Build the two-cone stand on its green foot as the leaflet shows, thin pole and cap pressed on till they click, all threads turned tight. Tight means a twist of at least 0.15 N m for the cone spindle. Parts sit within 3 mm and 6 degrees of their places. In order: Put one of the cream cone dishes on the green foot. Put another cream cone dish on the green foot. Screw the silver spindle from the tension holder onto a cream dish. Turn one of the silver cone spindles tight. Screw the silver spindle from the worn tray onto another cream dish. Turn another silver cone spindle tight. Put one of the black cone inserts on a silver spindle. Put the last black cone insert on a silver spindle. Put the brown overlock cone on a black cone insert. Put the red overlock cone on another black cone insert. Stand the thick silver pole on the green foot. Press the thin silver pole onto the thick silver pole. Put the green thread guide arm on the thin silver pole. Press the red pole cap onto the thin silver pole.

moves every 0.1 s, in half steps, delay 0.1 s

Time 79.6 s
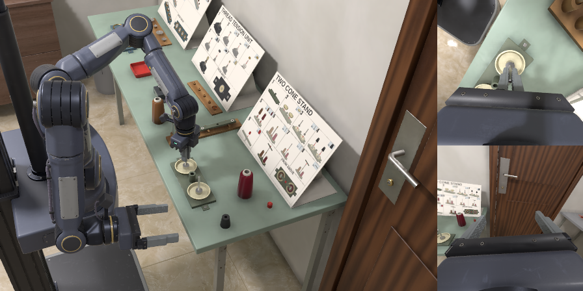C542 R480735438596511526528476407110e426654446 L480811570500600500556500583007e438713624

L498502501500500500527
hold
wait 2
L498502501
hold
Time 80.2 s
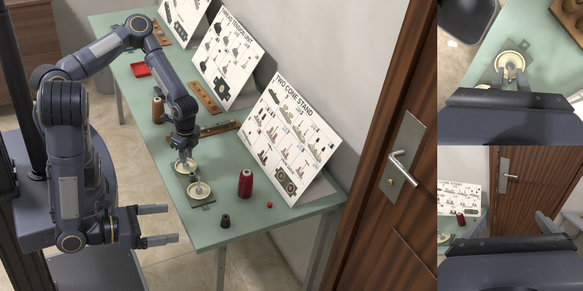C542 R480735438596511526528476407110e426654446 L480811571500600500556500583033e438713624

L498502501
L498516501
L498532500
L498540500
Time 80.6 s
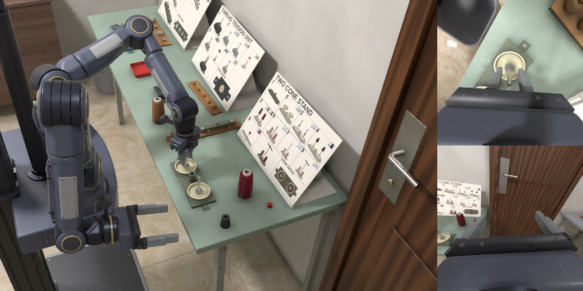C542 R480735438596511526528476407110e426654446 L480814571500600500556500583034e439714624

L498538500500494500500
L498524501500456500500e504522501
L500506500500416498500
L498500500500398498500
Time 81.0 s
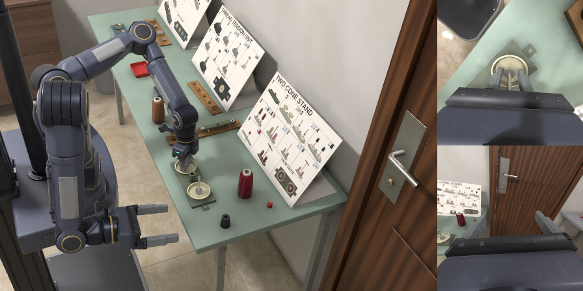C542 R480735438596511526528476407110e426654446 L480821571500600500536500593034e440720623

L498498500500394500500
L498498501500394500500
L500498502500394500500
L498498500500392500500
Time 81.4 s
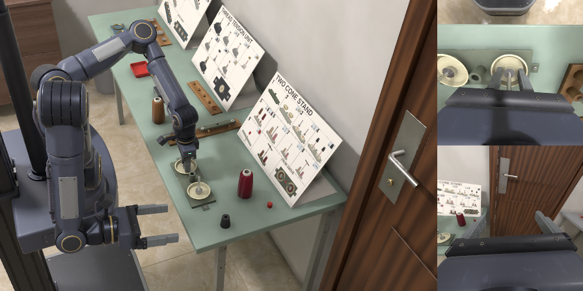C542 R480735438596511526528476407110e426654446 L480820571500600501459499591034e441718622

L498498500500392500500e500494498
L498498500500394498500
L498500501500396498500
L498500500500394500500
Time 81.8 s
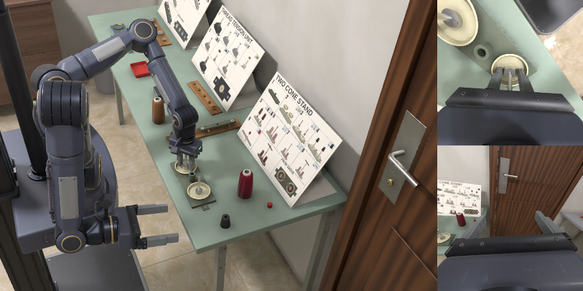C542 R480735438596511526528476407110e426654446 L480820571500600501406500534034e442716621

L498500500498394500500
L498498500499392498500
L498498501500392498500
L498498501500396500500
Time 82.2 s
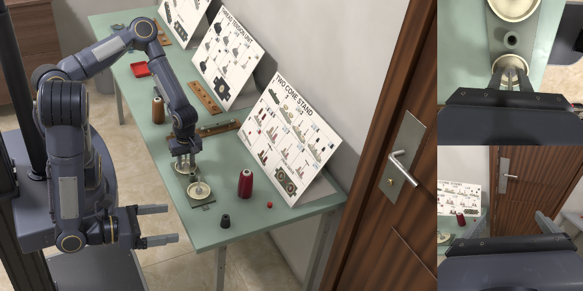C542 R480735438596511526528476407110e426654446 L480821571500600500409500458034e442713619

L498498500500392500500e504492491
L498498500500392500500
L498500500500394500500
L500500502500394498500
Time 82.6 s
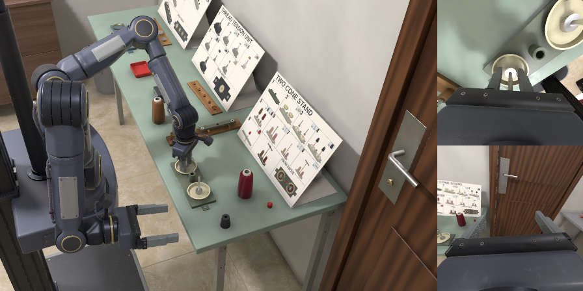C542 R480735438596511526528476407110e426654446 L480820571500600500468500405034e443711617

L500498502500394498500
L498498501500394500500
L498498500498394500500
L498498500500392500500
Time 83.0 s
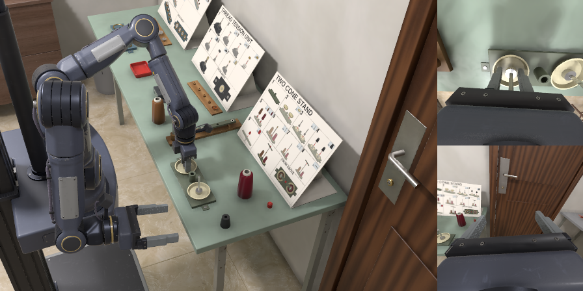C542 R480735438596511526528476407110e426654446 L480821571500600500545500411034e444707613

L498498500500396500500
L498498500500394500500
L498500501500392500500
L498500501500394498500
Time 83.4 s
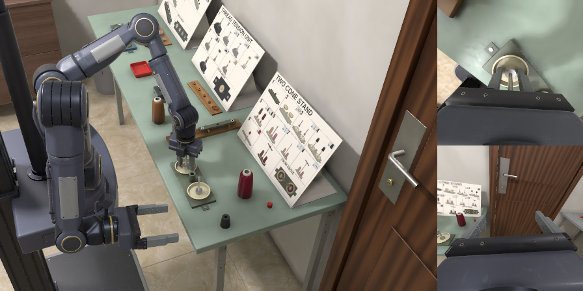C542 R480735438596511526528476407110e426654446 L480820571500600500595500470034e445703609

L498498501500396498500
L498498500500396500500
L498498500500400500500e507480463
L498498500500438500500e506484468
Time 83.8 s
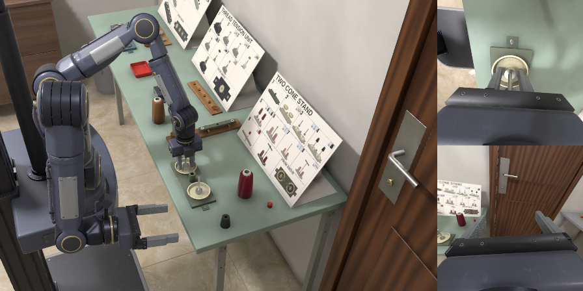C542 R480735438596511526528476407110e426654446 L480821571500600500589500546034e447698602

hold
L498500501500498500500
L498500501500500500476
hold
hold
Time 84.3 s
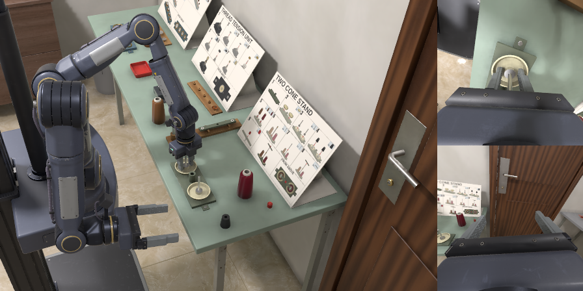C542 R480735438596511526528476407110e426654446 L480821571500600501579500562034e447696598

L498498501
hold
hold
L500498502500508500500
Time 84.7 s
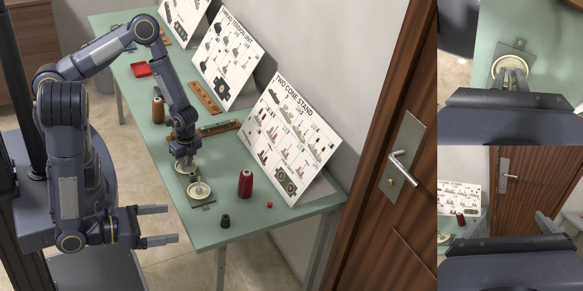C542 R480735438596511526528476407110e426654446 L480821571500600501579500562023e447696598

L498498501500544500500
L498498501500584500500
L498498501500606500500
L498498501500608500500
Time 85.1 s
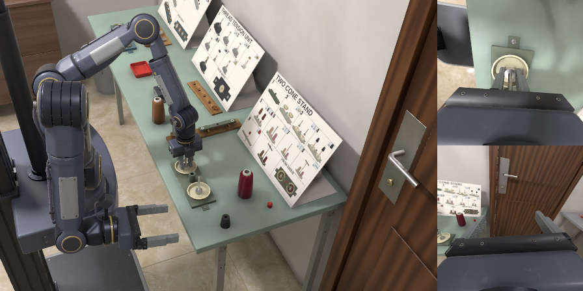C542 R480735438596511526528476407110e426654446 L480821571500600501594500533023e447698601

L498498501500610500500
L498498501500610500500
L498500501500608500500
L496500501500608502500
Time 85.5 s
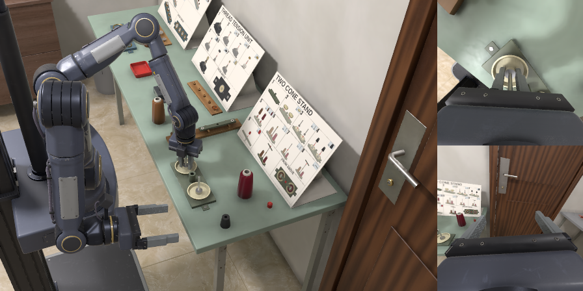C542 R480735438596511526528476407110e426654446 L481821571500600500589500455023e445702608

L496500501500610502500
L495500503500610500500
L495500503502608500500
L495500503502608500500
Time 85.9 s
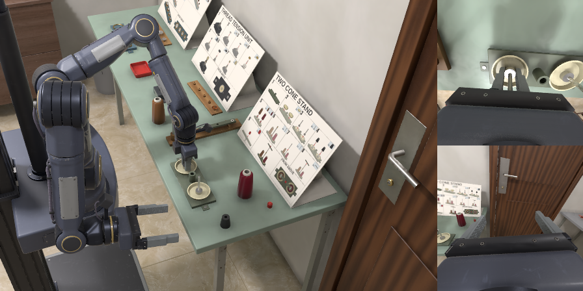C542 R480735438596511526528476407110e426654446 L481821570500600500529500404023e444707613

L495500503502606500500
L495500503502608500500
L495500505502610500500
L495500505502610500500
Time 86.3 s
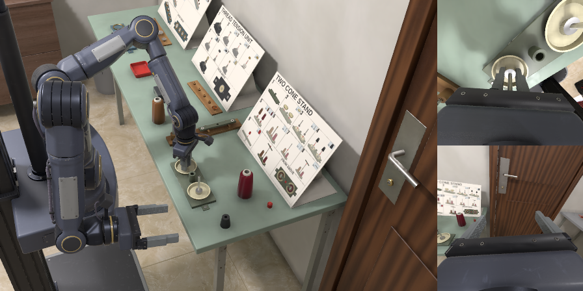C542 R480735438596511526528476407110e426654446 L481821570501600500451500413023e443710616

L495500505502606500500
L497500505502606500500
L497500505502608500500
L497500505502608500500
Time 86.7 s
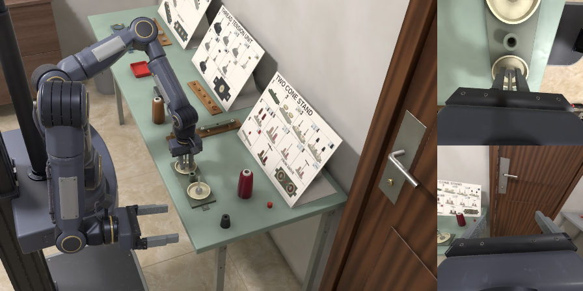C542 R480735438596511526528476407110e426654446 L481821570500600500403500476023e442713619

L497500505502608500500
L497500505502608500500
L499500506502608500500e495516511
L499500506502610500500
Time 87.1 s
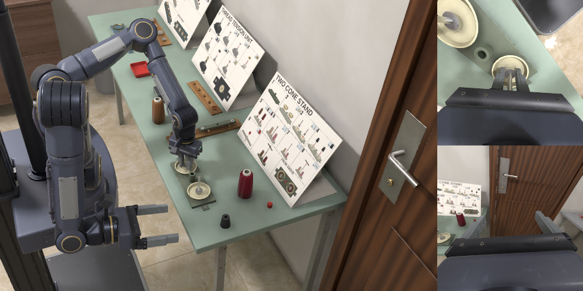C542 R480735438596511526528476407110e426654446 L480821570500600500415500553023e442715620

L499500506502608500500
L499500504502606500500
L499500504502608500500
L499500504502608500500
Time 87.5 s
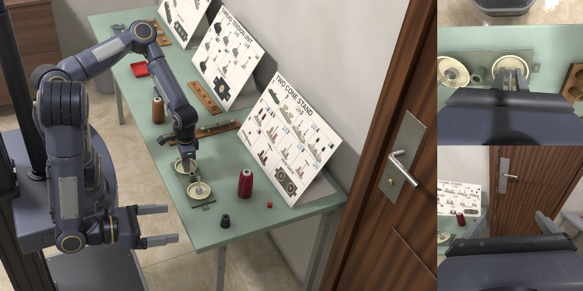C542 R480735438596511526528476407110e426654446 L480821570500600500481500598023e441718622

L499500504500608500500
L499500504500604498500
L499500504500564498500
hold
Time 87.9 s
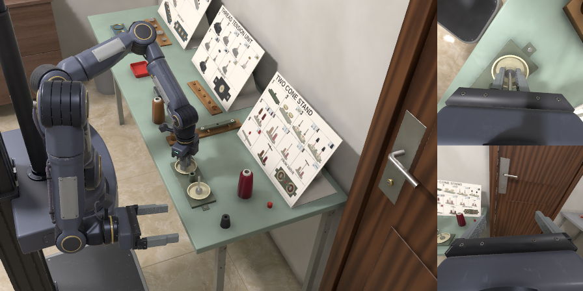C542 R480735438596511526528476407110e426654446 L480821570500600500557500582023e441719623

hold
L500500502502500500500
hold
hold
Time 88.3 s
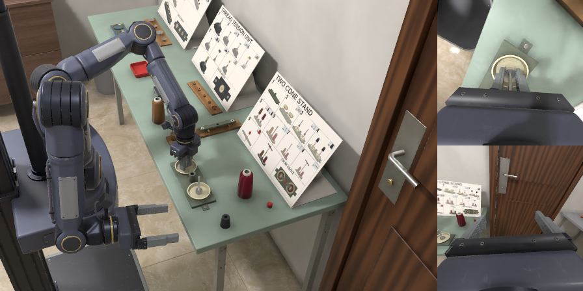C542 R480735438596511526528476407110e426654446 L480821570500600500565500576023e441719623

L500500502500498498510
L500500502500498498509
hold
hold
L498500500500492500500
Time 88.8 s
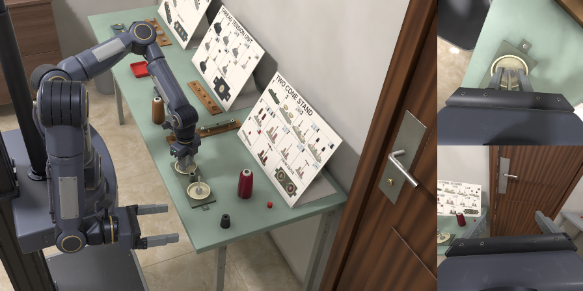C542 R480735438596511526528476407110e426654446 L481821571500600500565500576032e441719623

L496498499500454500500e500500500
L496498501500414500500
L498498501500394500500
L498500500500392500500
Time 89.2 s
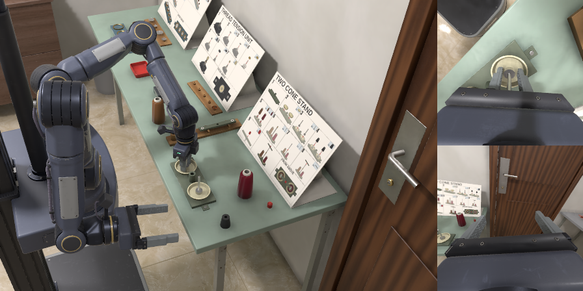C542 R480735438596511526528476407110e426654446 L480821571500600500527500596032e441719623

L500498500500390498500e503496495
L498498500500392498500
L498498500498392500500
L498498500498392500500
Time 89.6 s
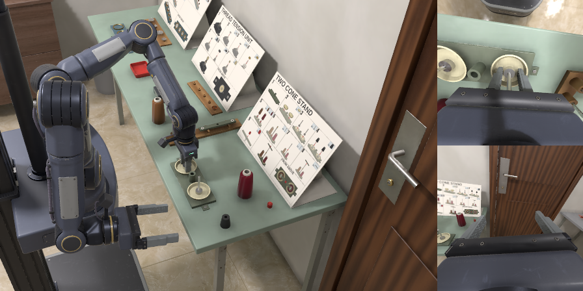C542 R480735438596511526528476407110e426654446 L480821571500600501449499586032e441717622

L498498501500390500500
L498500500500392500500
L498500500500392500500
L498498500500392498500e501492496
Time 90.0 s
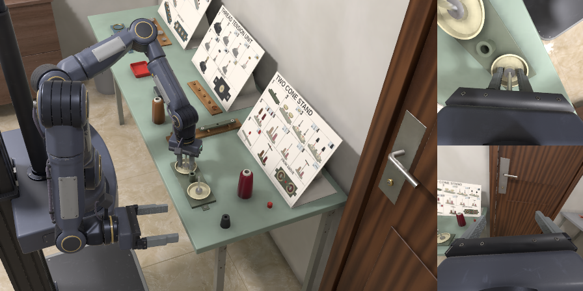C542 R480735438596511526528476407110e426654446 L480821571500600500402500522032e442715620

L500498502500392498500
L498498501500390500500
L498498500500392500500
L498498500500392498500
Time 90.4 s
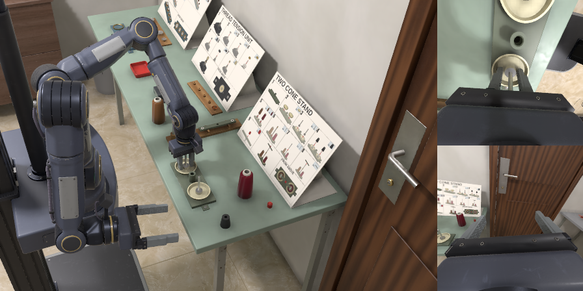C542 R480735438596511526528476407110e426654446 L480821571500600501417500445032e443713618

L498500501500390498500
L498500500498392500500
L500498500498392500500
L498498501500392500500
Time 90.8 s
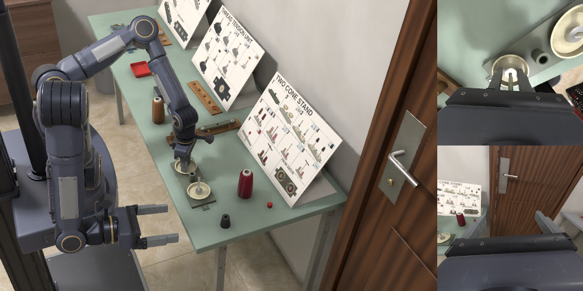C542 R480735438596511526528476407110e426654446 L480821571500600500482500402032e444710615

L498498500500390500500
L498500500500392500500
L498498500500392498500
L498498501500390500500
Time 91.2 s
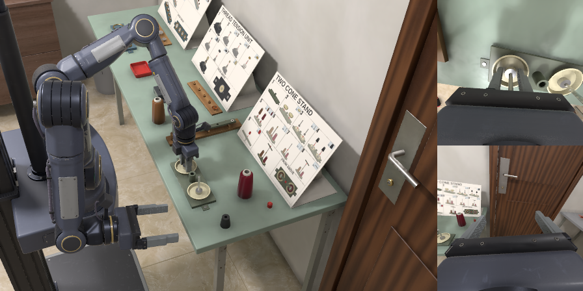C542 R480735438596511526528476407110e426654446 L480821571500600500559500419032e445706612

L498498501500392500500
L500500502500394500500e505486479
L498498500500392500500
L498498500500392500500
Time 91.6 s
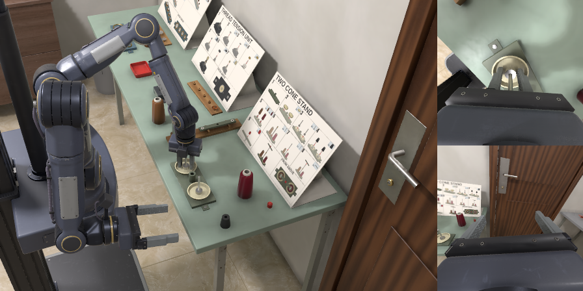C542 R480735438596511526528476407110e426654446 L480821571500600500599500487032e446702606

L498498500500390500500
L498500501500398500500e509476455
L498498501500436500500
hold
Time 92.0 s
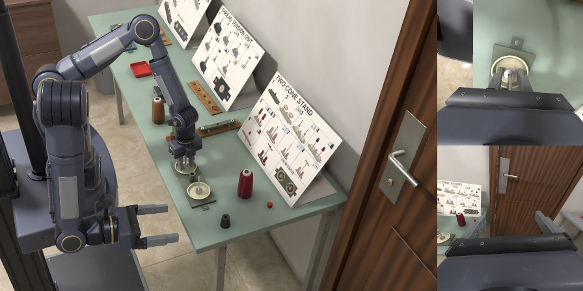C542 R480735438596511526528476407110e426654446 L480821571500600500581500558032e447697599

hold
L498500500500500500478
hold
hold
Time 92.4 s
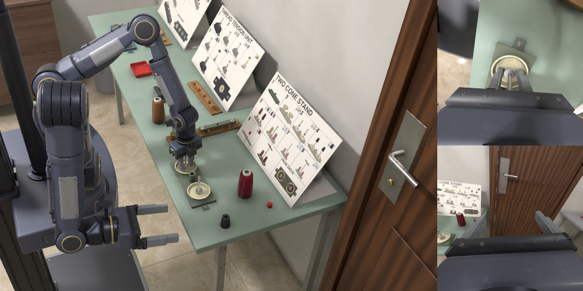C542 R480735438596511526528476407110e426654446 L480821571500600500579500562032e447696597

L498498501
hold
hold
L500498502500508498500
L498498501500546500500
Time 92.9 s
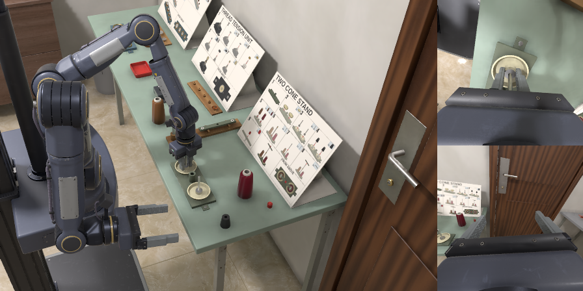C542 R480735438596511526528476407110e426654446 L480821571500600500579500562023e448696597

L498498501500586500500
L498498501500604500500
L498498501500608500500
L498498501500610500500
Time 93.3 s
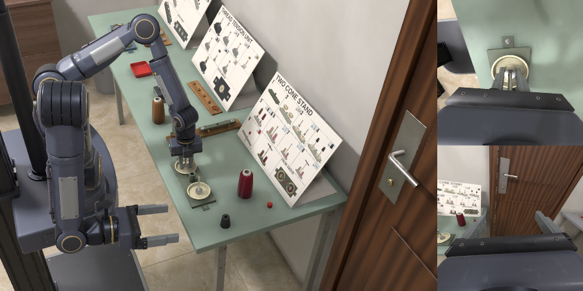C542 R480735438596511526528476407110e426654446 L480821571500600501599500514023e447699602

L498498501500608500500
L498498501500606500500
L496498501500608500500
L496498501500610500500
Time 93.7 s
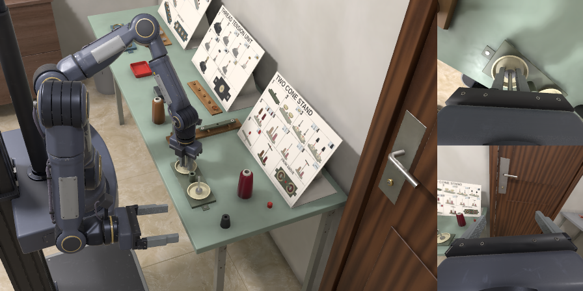C542 R480735438596511526528476407110e426654446 L481821571500600500578500438023e445703608

L496500501500610500500
L495500503500608500500
L495500503501610502500
L495500503501608502500
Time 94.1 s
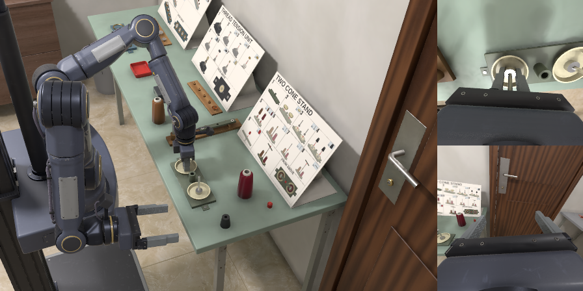C542 R480735438596511526528476407110e426654446 L481821570501600500509500400023e444707613

L495500503500610500500
L495500503500610500500
L495500505502608500500
L495500505502608500500
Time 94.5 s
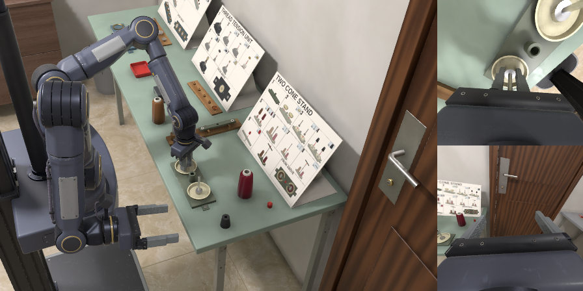C542 R480735438596511526528476407110e426654446 L481821570500600500434500425023e443711617

L497500505502608500500
L497500505502610500500
L497500505502608500500
L497500505502608500500
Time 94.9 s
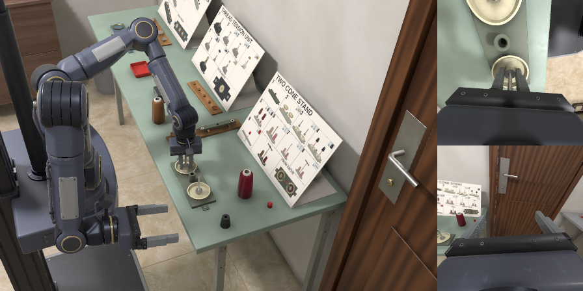C542 R480735438596511526528476407110e426654446 L480821570500600500400500497023e442714619

L497500505502608500500
L497500505502608500500
L499500506502610500500
L499500506502610500500
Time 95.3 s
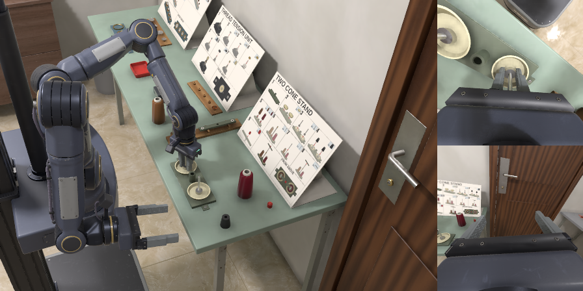C542 R480735438596511526528476407110e426654446 L480821570500600500428500569023e442716620

L499500504502608500500e496514509
L499500504502608500500
L499500504502608500500
L499500504500608500500
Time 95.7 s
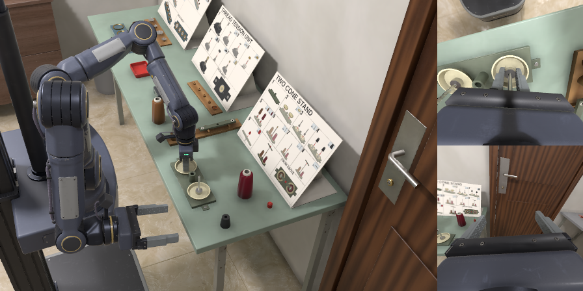C542 R480735438596511526528476407110e426654446 L480821570500600500501500600023e441719622

L499500504500600498500
L499500504500564498500
hold
hold
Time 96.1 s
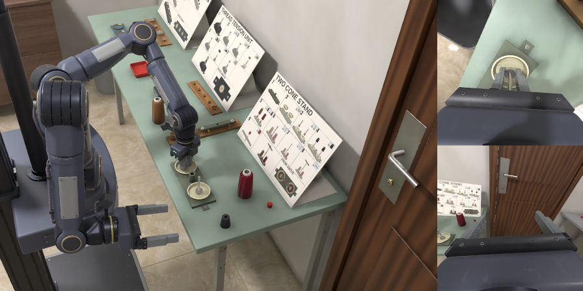C542 R480735438596511526528476407110e426654446 L480821570500600500563500577023e441720623

hold
L500500502502500500510
L500500502502500500509
hold
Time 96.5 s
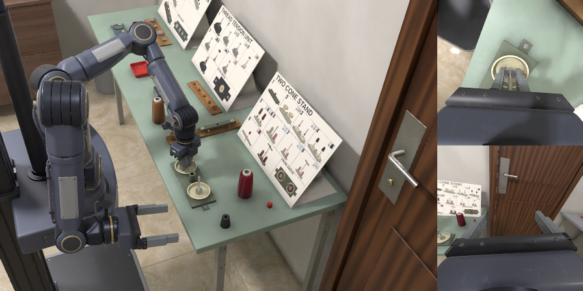C542 R480735438596511526528476407110e426654446 L480821570500600500565500576023e441720623

hold
hold
L496498499
L496498501500474500500
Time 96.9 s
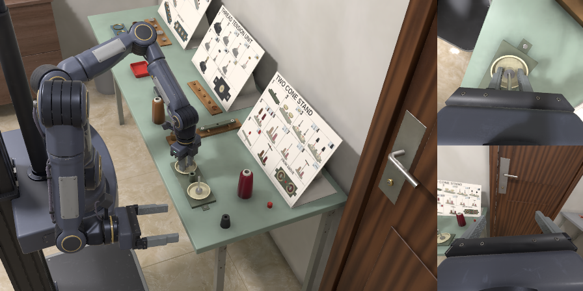C542 R480735438596511526528476407110e426654446 L480821571500600501565500576032e441720623

L498500501500430500500
L498500500500400498500e500498500
L498498500500390498500
L498498500498388500500
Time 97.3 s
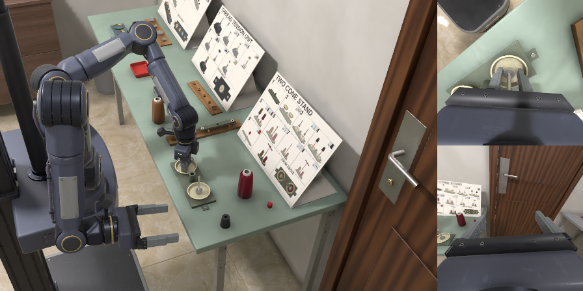C542 R480735438596511526528476407110e426654446 L480821571500600501516499599032e441719622

L500498500498388500500
L498498500500388500500
L498498500500388500500
L498498500500390498500
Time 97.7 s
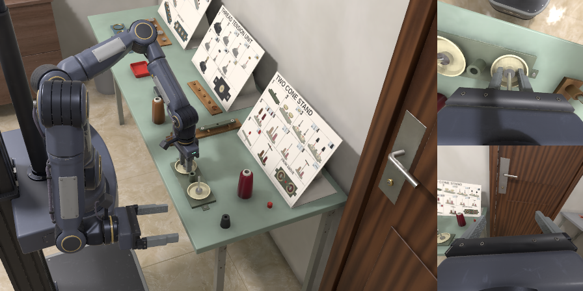C542 R480735438596511526528476407110e426654446 L480821571500600500438500578032e442717621

L498500501500390498500
L498500501500388500500e500494498
L498498500498390500500
L498498500498390500500
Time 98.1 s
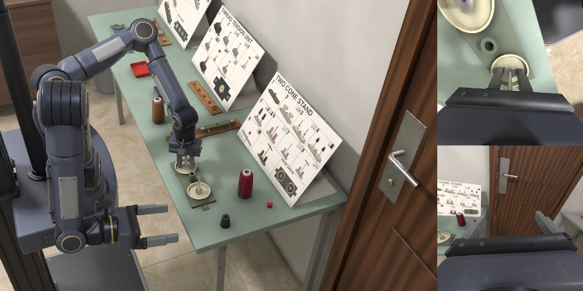C542 R480735438596511526528476407110e426654446 L480821571500600501400500508032e442715619

L498498500500388500500
L500498502500388500500
L500498502500388498500
L498500501500390498500
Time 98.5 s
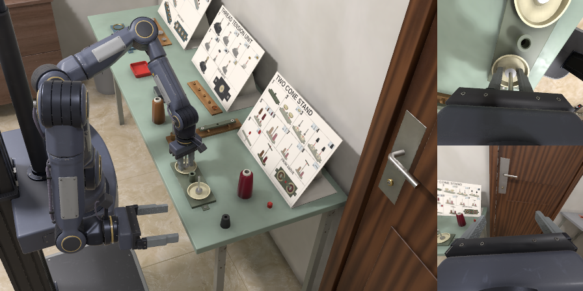C542 R480735438596511526528476407110e426654446 L480821571500600500427500431032e443712617

L496500499500390500500
L498498500500388500500
L500498500500388500500
L498498500500390500500
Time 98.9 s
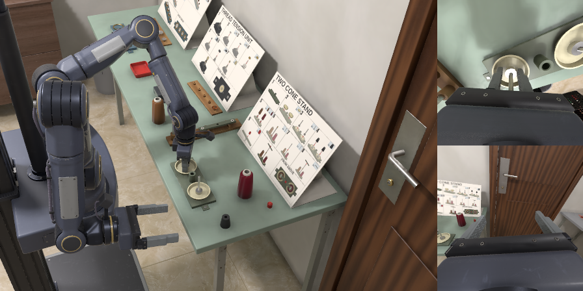C542 R480735438596511526528476407110e426654446 L480821571500600500501500400032e444708614

L498498500500390498500
L498498501500392498500
L498498501500388500500
L498500501500414500500
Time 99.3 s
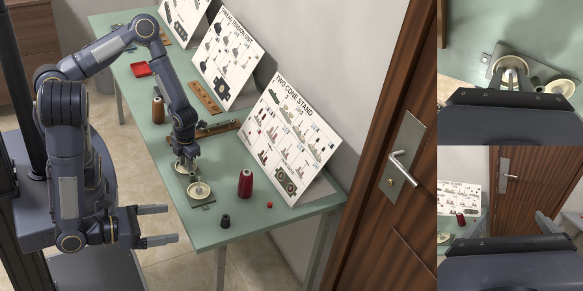C542 R480735438596511526528476407110e426654446 L480821571500600501574500433032e445704609

L498500500500458500500
hold
hold
L498498500500502500478
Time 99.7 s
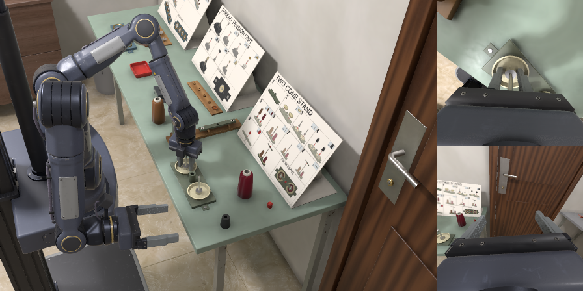C542 R480735438596511526528476407110e426654446 L480821571500600501590500457032e446702607

hold
hold
hold
hold
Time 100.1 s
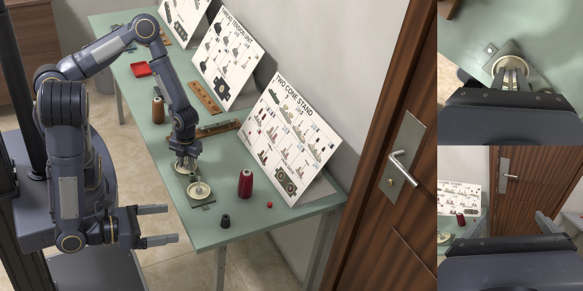C542 R480735438596511526528476407110e426654446 L481821570500600501590500457024e446702607

hold
L498500501500522500500
L498500501500564500500
L498500501500594500500
